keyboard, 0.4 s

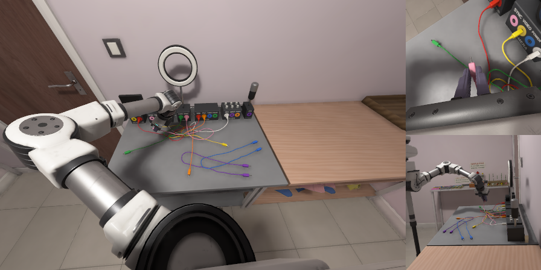R -241 500 503, -51 85 15, 27 0 96, 12. Base. Camera 1412, 0 74 67, 100 0 0

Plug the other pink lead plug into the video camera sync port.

> a22 f2 w27 e16 x12
